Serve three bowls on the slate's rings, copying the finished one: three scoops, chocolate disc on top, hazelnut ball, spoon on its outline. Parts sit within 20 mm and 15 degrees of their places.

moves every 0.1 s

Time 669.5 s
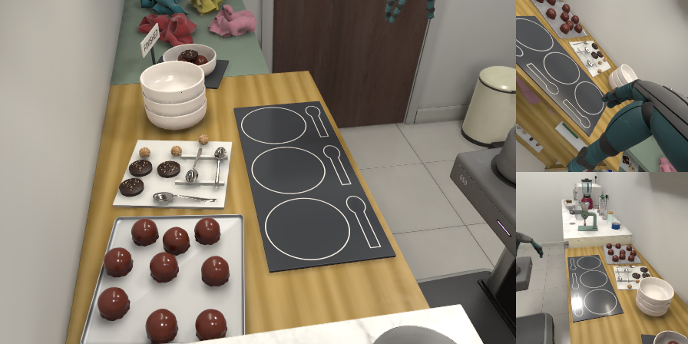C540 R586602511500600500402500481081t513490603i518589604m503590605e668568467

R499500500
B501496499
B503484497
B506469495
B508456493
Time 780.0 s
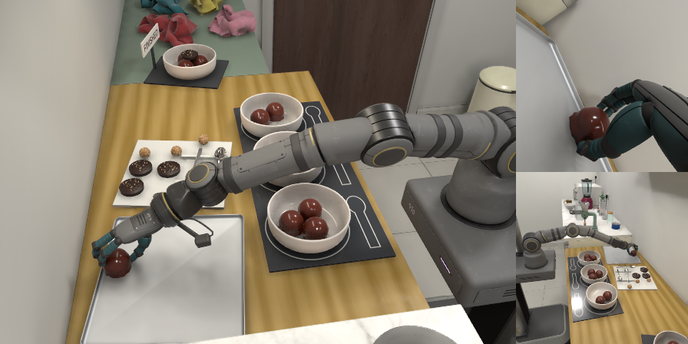C540 R433668391451587497424456452047t513509605i518568605m503568605e549614411

Rt499500500i499500500m500495500
Ri500501500m500496500
Rt500501500i500499500m500501500
Rt500506500i500496500m501500500
Rt501508500i500495500
Rm500498500
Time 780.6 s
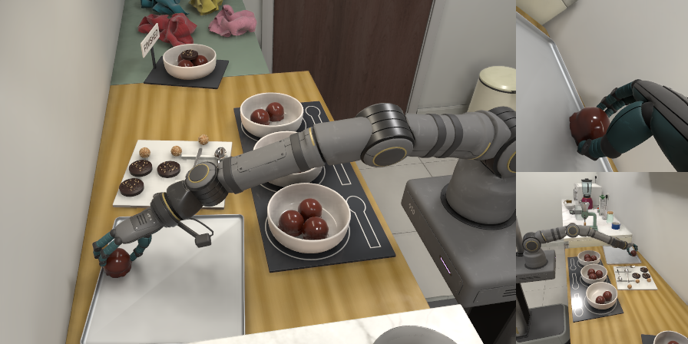C540 R433668391451587497424456452044t513510605i518567605m503566605e549614411

Rt501507499i500495499m500497499
R500495501i500494499
R501487502t500506499m500497499
R506479509m500497500e506480497
R514475520500500499500
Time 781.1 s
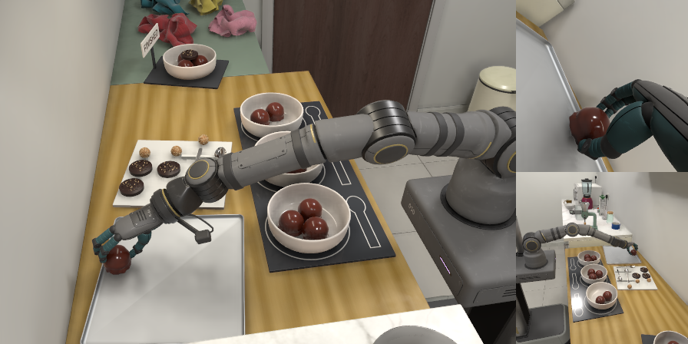C540 R433666391451587497424456452042t513511604i518566605m503565604e550612411

R524476534500500498500
R532480546500500497500
R538485553
R540489557500499497500
R541492558500499497500
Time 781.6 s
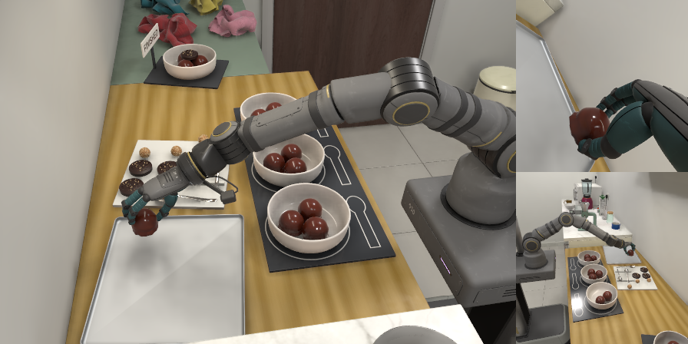C540 R446657409453588497423458452041t513511604i518565605m503564605e557594414

R541493559500499496500
R542494559
R542494559501500496500
R541494559
R541494559500499496500
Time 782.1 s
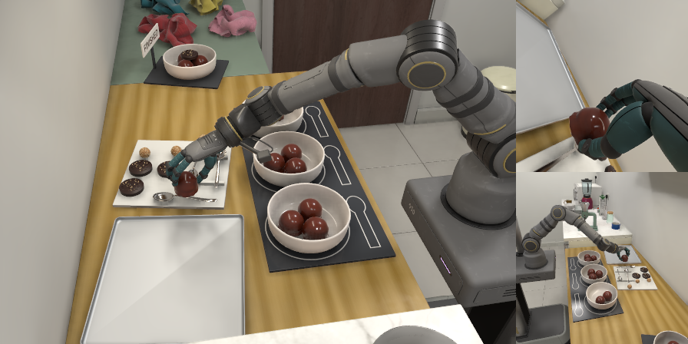C540 R463654433457590497422461451041t513511604i518565605m503564605e565583422

R541493560500499496500
R541494559
R541494559501499497500
R541494559501500497500
R541493558500500496500e506497517
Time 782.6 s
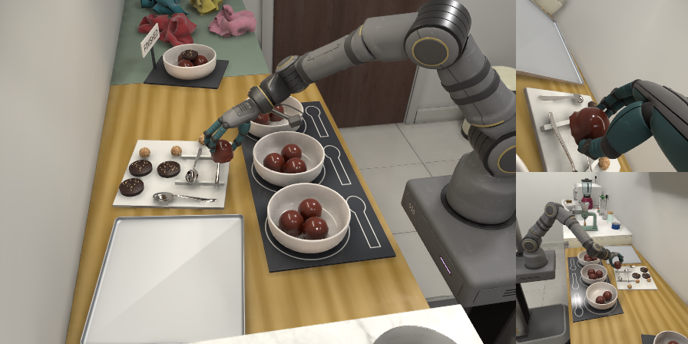C540 R479652454460592497421464450041t513511604i518565605m503564605e570578431

R541494558500500496500
R540494558500499496500
R540494559
R540496558500499497500
R540498558500499497500
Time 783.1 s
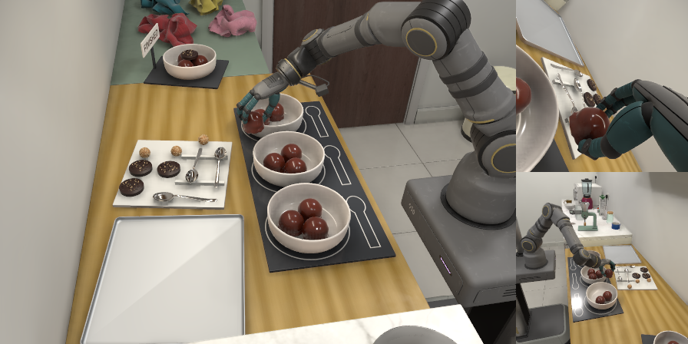C540 R498649481464593497420468449041t513511604i518565605m503564605e571579439

R539507555501500497500
R536517551501500497500t501508500i500495500
R528528540
R518535526
R509536513500500499500
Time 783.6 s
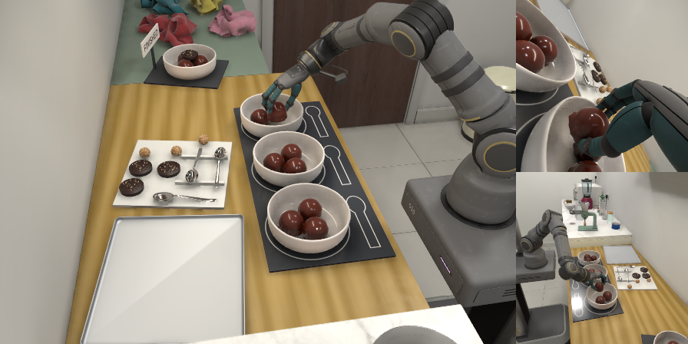C540 R511657500467594498419471449040t513511605i518565605m503564605e570585451

R504530505e490516509
R501521501
R500512500
Rt500504500i500497500
R499504500t499500500i500501500m500500501
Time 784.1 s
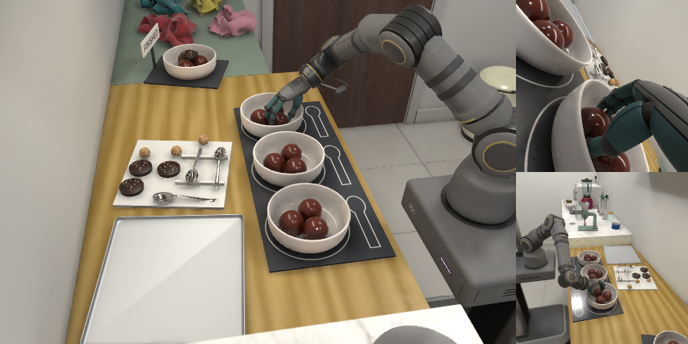C540 R512665501468595498419471449040t514511605i518565605m503564605e567589453

R499503500t500499500m500501500
Rt500498500i500502500m500502500
Rt500498500i500502500m500503500
Rt500497500i500503500m500503500
Rt500496500i500505500m500506500
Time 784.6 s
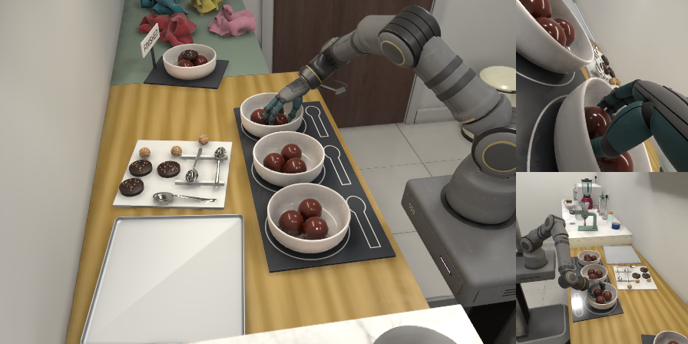C540 R512666501468595498419471449046t513509605i518568606m503567605e567590454

Rt500498500
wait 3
Ri499500500
hold
hold
R500493500
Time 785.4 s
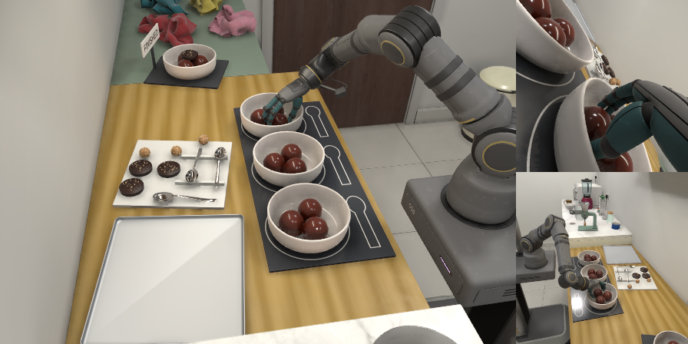C540 R512666501468595498419471449053t513506605i517572606m503572605e567590454

R499486499
R497476496499501499500
R494469492498502498500
R488465484497504497500
R483465477497505496500
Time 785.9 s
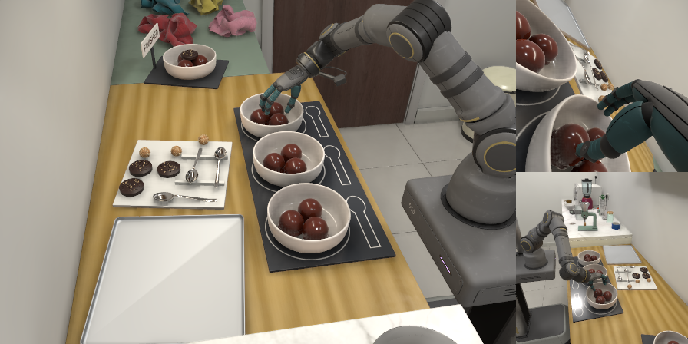C540 R510655498470595497417472452053t513506605i517572606m503572605e569585450

R482471475496505496500
R484479478497504497500
R489488486498503498500
R494494492
hold
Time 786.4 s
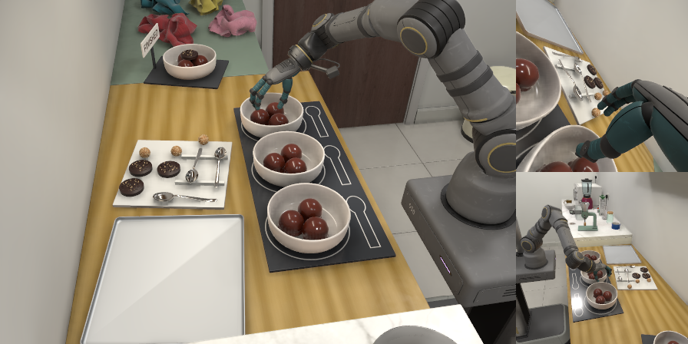C540 R505648491473596495414474457053t513506605i517572606m503572605e571580443

hold
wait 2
Rt500498500i500503500m500496499
Rt499493500i498508500m500482491
Rt500487499i497514499m501471476
R500500500t500485498i496514498m502471466
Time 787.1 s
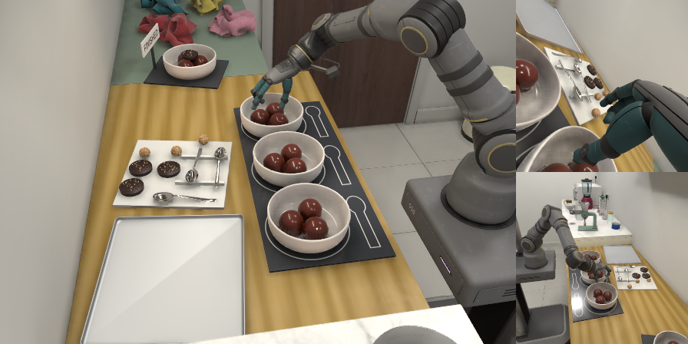C540 R505648491473596495414474457055t513498605i515583605m503548590e571580443

Rm502482467
Rm501493480
hold
Rm500500497
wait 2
B500498500
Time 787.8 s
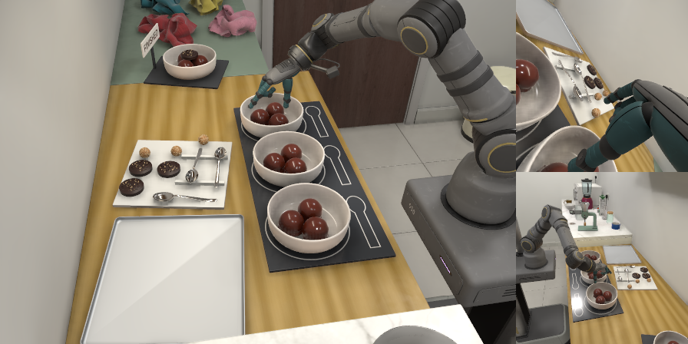C540 R505648491473596495414474457060t513490603i513589604m505537563e571580443

B500490500
B500477500
B500463499
B500451499
B500443499
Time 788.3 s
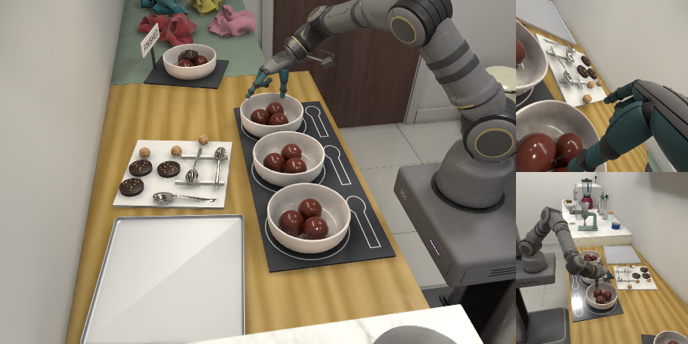C540 R503648506473596495414474457061t513490603i513589604m505537563e569580458

B499440499
B499441499
B500446500
B500455500
B500466500
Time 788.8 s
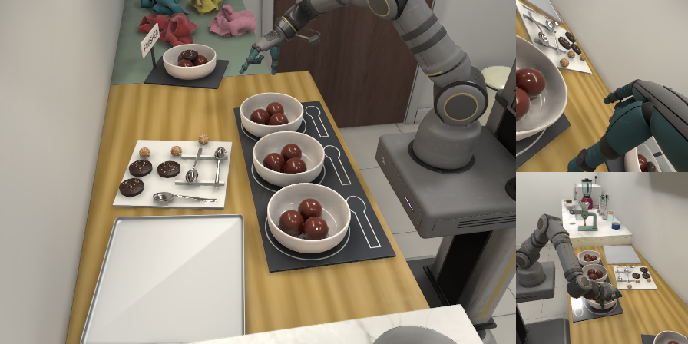C540 R499649536473596495413474457061t513490603i513589604m505537563e565580487

B500480500
hold
hold
hold
hold
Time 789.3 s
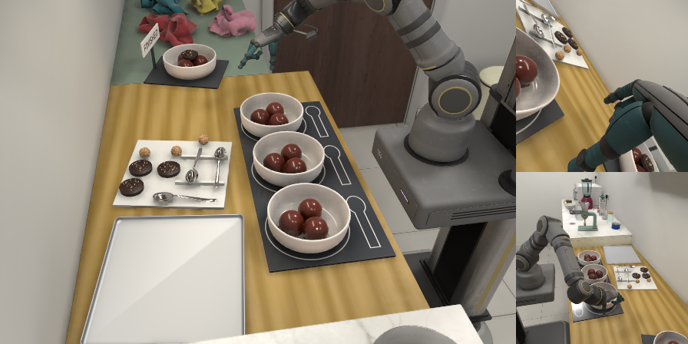C540 R498648540473596495414474457061t513490603i513589604m505537563e564580492

hold
hold
hold
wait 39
R499500499t500502501i500498501
R493501491498502498500t500510501i500490501
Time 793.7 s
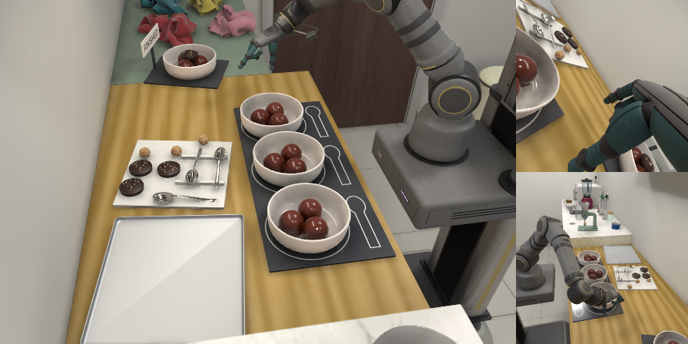C540 R498648540473596495413474457059t513490603i513588604m505537563e564580492

R486502482497505497500
R476504468494508495500
R468506458492511493500t500505500i500496500
R463507450490513492500t500505501i500494501m500500499
R461508447489515492500t500502500i500498500m500500499
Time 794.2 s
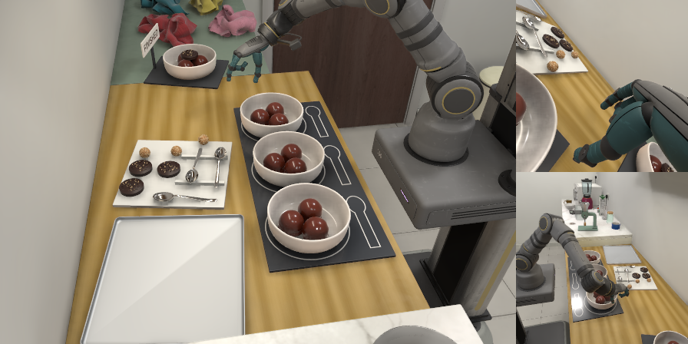C540 R489650528480597489407477470043t513501604i513577605m505537562e563579486

R460508446488515493500t500501500m500499500
R459509445488515493500m500500501
R459509445488515494500
R459509445487515494500e488511476
R460508445487515495500e487513476
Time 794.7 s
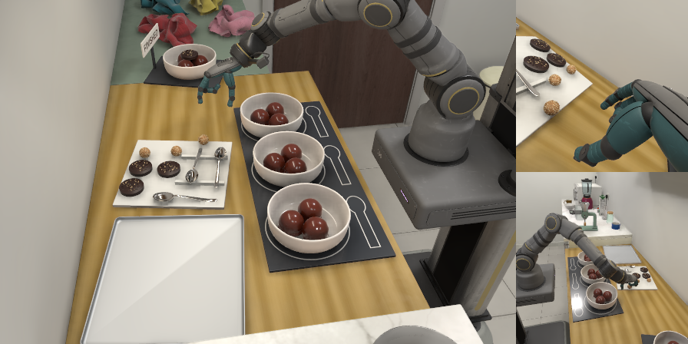C540 R470654503486596474401485496041t513502605i513576605m505537563e559581477

R460508445487515495500
R460509446486515496500
R460509446486515497500
R461509445486515498500
R461509445486515499500
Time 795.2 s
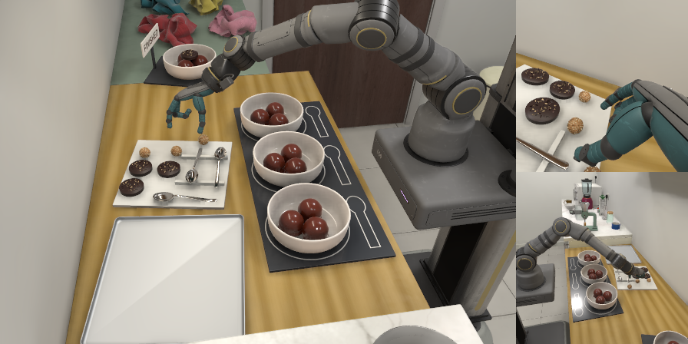C540 R453658480484590459402492520041t513502605i513576605m505537563e553588468

R461509445486515499500
R461509445486515500500
R462509447486515500500
R463508449486514501500
R469507456488512502500
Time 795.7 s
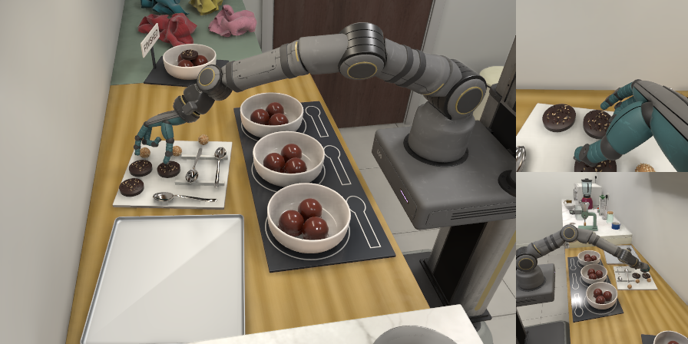C540 R439661459476582448408498538041t513502605i513576605m505537563e547600460

R476506466491509502500
R485503479494506501500
R492501490
hold
hold
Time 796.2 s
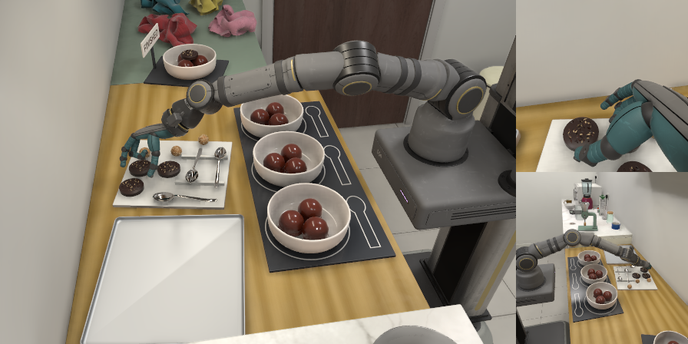C540 R432663450470577443411500546041t513502605i513576605m505537563e545607457

hold
hold
R497505496
R494510491
R492516487
R491519487
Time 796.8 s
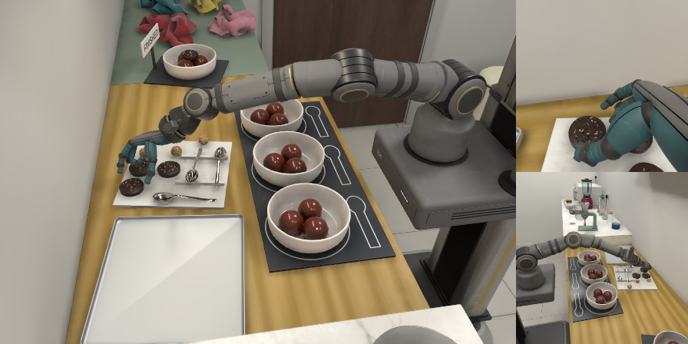C540 R430666447470577443411500546041t513502604i513576605m505537563e544611457

R494518491
R496516496t500502500i500495500
R498510499t500505500i500493500
Ri500493500
Ri500494500
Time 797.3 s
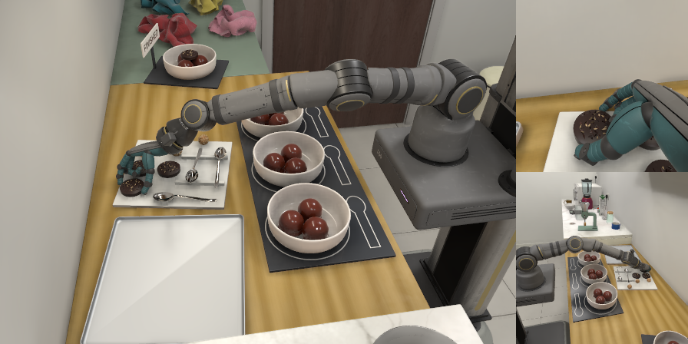C540 R429671445470577443411500546036t514505604i513570605m505537563e542617458

Rt499504500i499494500
Rt499504500
Rt499502500i500497500m500500499
Rt500506500i501493500m500500497
Rt500507500
Rt499508500i500492500m500500497
Rm500500497
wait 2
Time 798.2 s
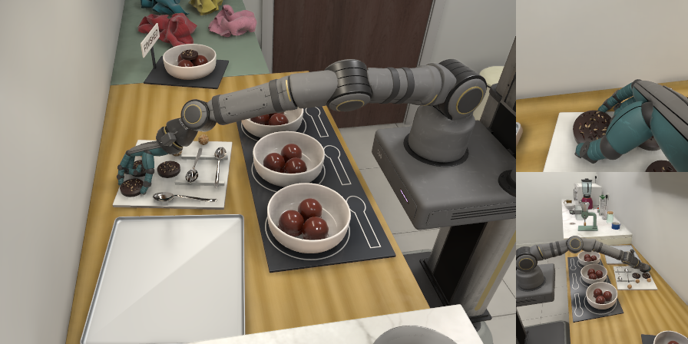C540 R428671445470577443411500547034t514506605i513567606m505537559e542617458

R502493500m500500497
R505485499500499500500
R514477496500495500500e509471493
R527475493500489500500e514458495
R541477488500483500500e519449498
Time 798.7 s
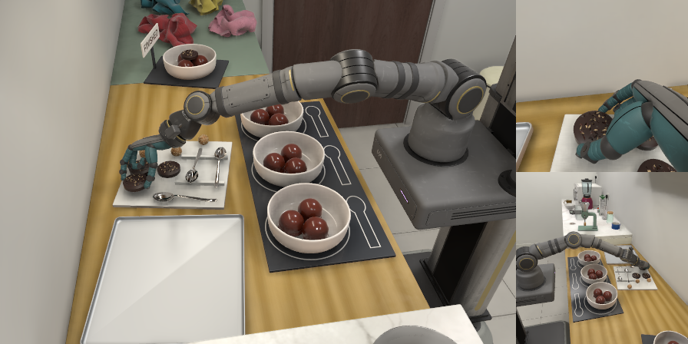C540 R431666444472577442410500544033t513506605i513567606m505537555e545609456

R551481484500479500500e523448502
R557485481500476500500e524452504
R560488480500475500500
R560490480500475500500
R561491480500475499500
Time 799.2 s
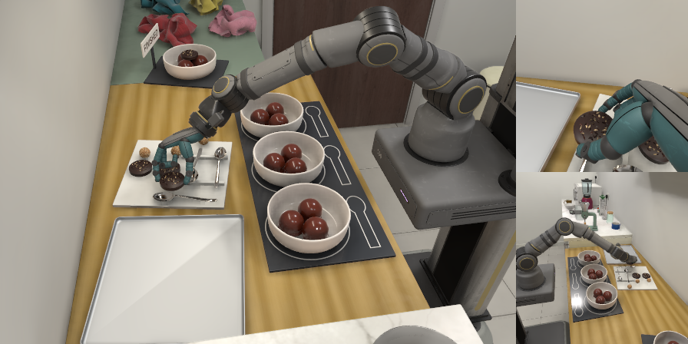C540 R455659436491577437401499512033t513506605i513567606m505537555e554590457

R560491481500475499500
R561492481500475499500
R560492481499475499500t501508500m500501499
R560492481500475499500
R560492480500475499500
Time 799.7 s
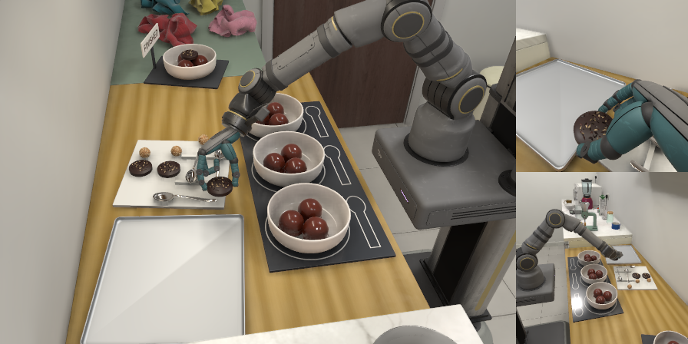C540 R480656428514577437402499478034t513506605i513567606m505538555e564579460

R560492480500475499500
R560492480500475499500
R560493480500475499500e521487501
R559495481500476499500e519489500
R556499482500477499500
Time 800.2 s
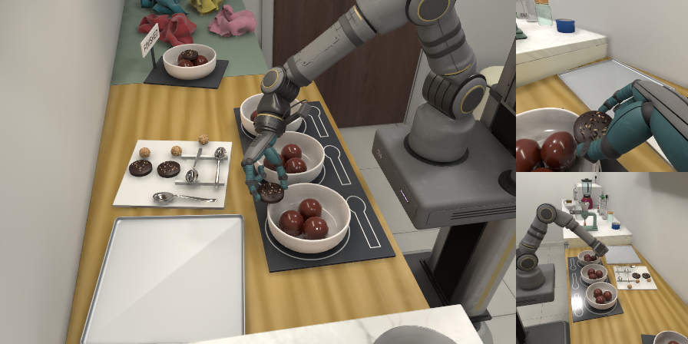C540 R503653420532577445414499449034t513506605i513567606m505538554e573572461

R548505484500480500500
R539511488500484500500
R525515492
R513516497
R504512499
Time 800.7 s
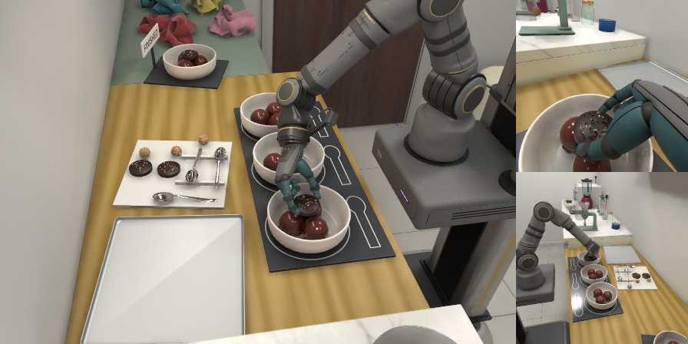C540 R521657415544577454428499430034t513506605i513567606m505538554e575571460

R501508500t501506500i500494499
Rt500502500i500498500
Rt500499500i500501500
R499501501i500501500
Rt499498500i500502500
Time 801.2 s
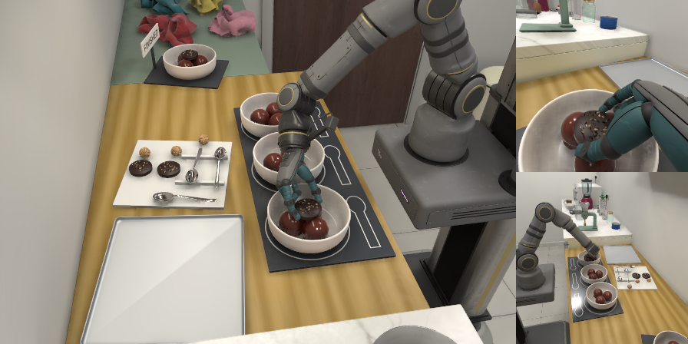C540 R521659414544577454428500430036t513505605i512569606m505538554e574572460

Rt499497500i500502500
Rt499496500i500503500
Rt500497500i500504500m500500501
Rt500501500i500504500m500499504
Rm500499506
Rm500499506
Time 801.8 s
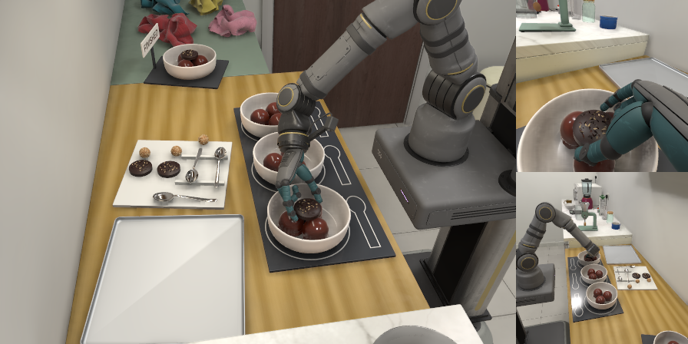C540 R521659415544577454428500430040t513503605i512574606m505537559e574572460

hold
Rm500500502
Rm500500501
Rm500500501
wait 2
R499491501
R496484503
R485481508500505500500
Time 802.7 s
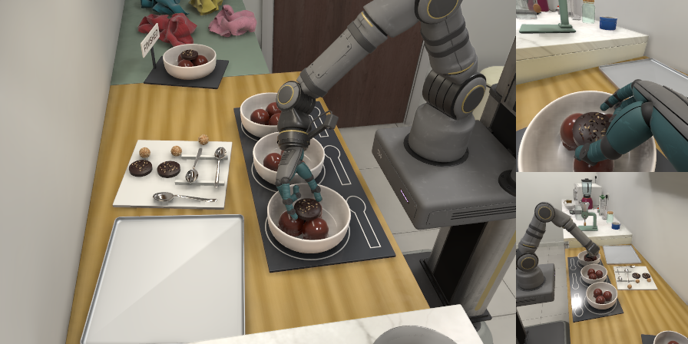C540 R521658415544577454428500430039t513504605i512574606m505537562e575571460

R472484515501511500500t500499500i500502500
R459490522501517501500
R451496526502521501500
R447501529502523502500
R446504529502524502500
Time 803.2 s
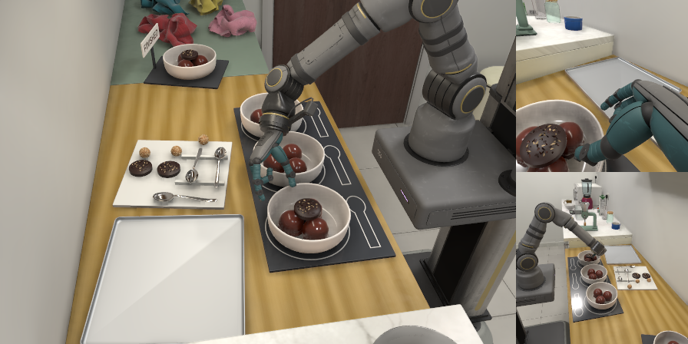C540 R507654422535578448416500445041t513503605i512576606m505537562e573572462

R445506530502524502500
R445506529502524501500e482513495
R445507529503524501500
R446507528503524501500
R446507528503524501500
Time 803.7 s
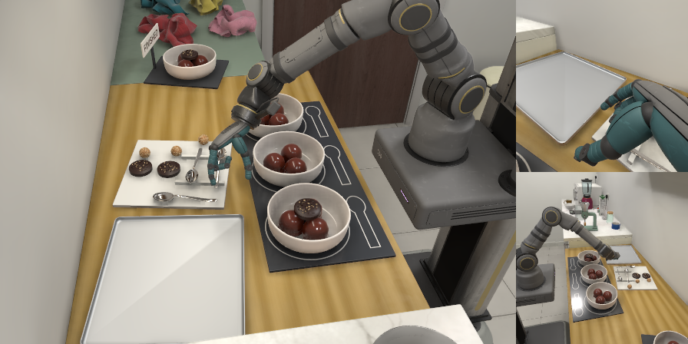C540 R481656435513581442402500479041t513503605i512576606m505537562e565577461

R445507529503524501500
R445507529503525501500
R445507528503525501500
R445507527502525500500
R445507527502524500500
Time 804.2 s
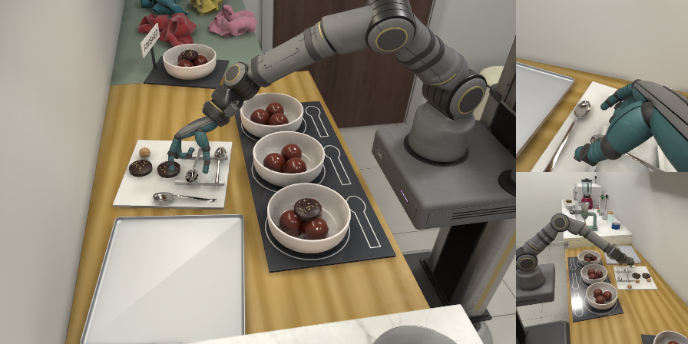C540 R458660447493583444401501514041t513503605i512576606m505537562e557586459

R445507527502524500500
R447506526503523500500
R455505522502520500500
R465504516502516501500
R479503510501510501500
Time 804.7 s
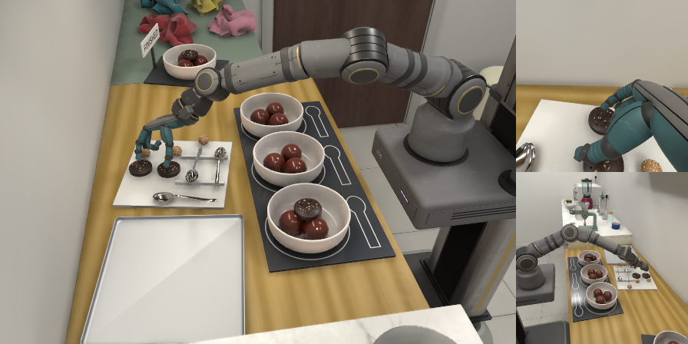C540 R438662457478584451409501542041t513503605i512576606m505537562e547602457

hold
R496500502
hold
hold
hold
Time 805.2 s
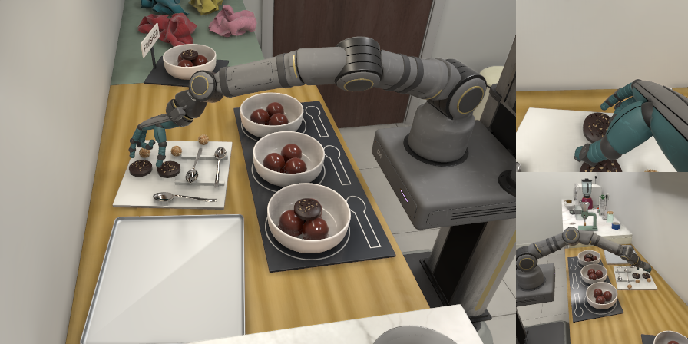C540 R435663458475585453411500546041t513503605i512576606m505537562e546605457

R495505504
R490510507
R487516510
R487519509500500499500
R491519507
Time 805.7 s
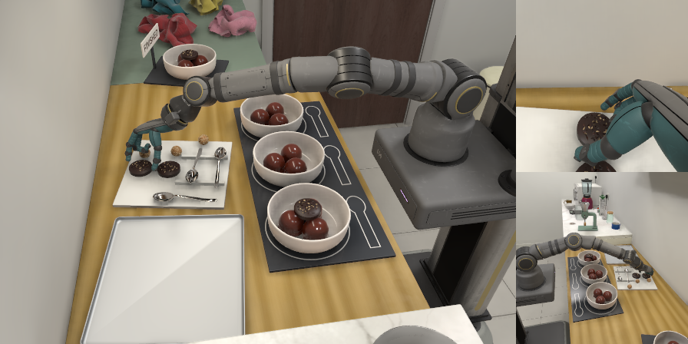C540 R431668461476585453411500546041t513503605i512576606m505537562e543611460

R495515504
R498509502
R500504501
hold
Rt500502500i501499500
R500501500t499504500i500496500
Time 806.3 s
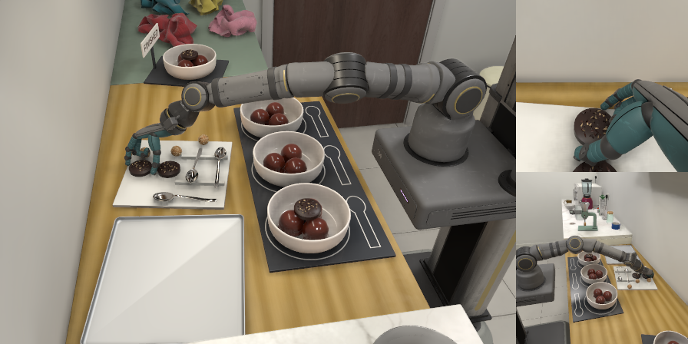C540 R430671462476585453411501546040t513503605i513576605m505537562e542615462

hold
Ri500501500
Rt499504500
hold
Rt499501500i500498500
Rt499505500i500493500m500500498
Rt499506500i500492500m500500497
hold
R500501500m500500497
Rt499505500m500500497
hold
hold
Rm500500497
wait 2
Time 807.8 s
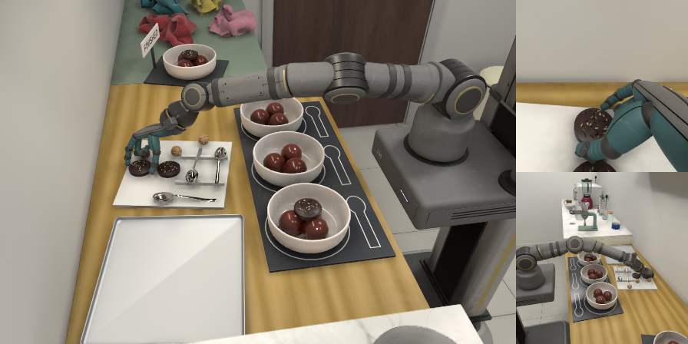C540 R430671462476585453411501546037t514507605i513576605m505537555e542615462

hold
hold
hold
R500500500
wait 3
Rt499503500i500494500m500501500
Rt499500500i500496500m500500503
Rt499497500i500499500m500500505
Rt499495500i500501500m500500505
Rt499494500m500500505
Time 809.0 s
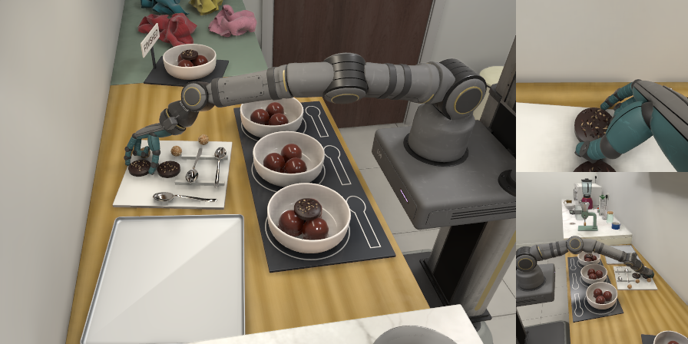C540 R430671462476585453411501546038t514506605i513576605m505537559e542616462

Rt498494500m500500504
Rt498495499
Rt498496499
Rt498496499
Rt498497500
Rt498498500
Rt498499500
Rt498500500
hold
R500499501
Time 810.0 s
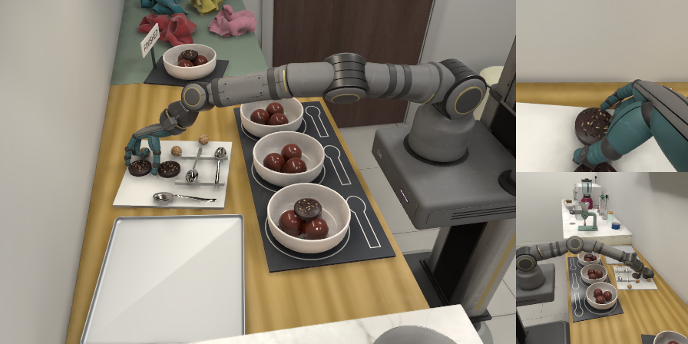C540 R430671462476585453411501546043t513500604i513576605m505537562e542615462

R500494501t498501500
R500487500
R500479500t500501500
R501475500t501501500
R500479500
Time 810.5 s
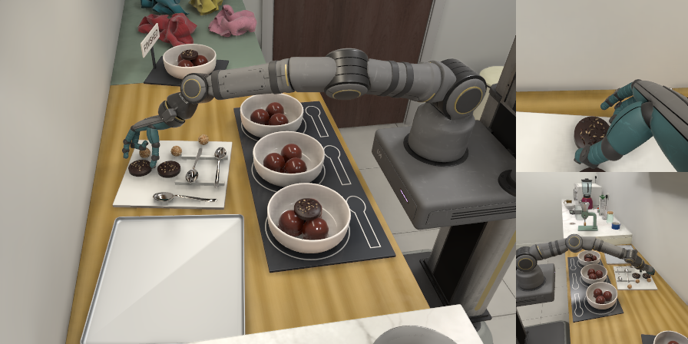C540 R430665462476585453411500546042t512502604i513576605m505537562e542613462

Rt501501500
R500495500
hold
hold
hold
R500509501500500501500
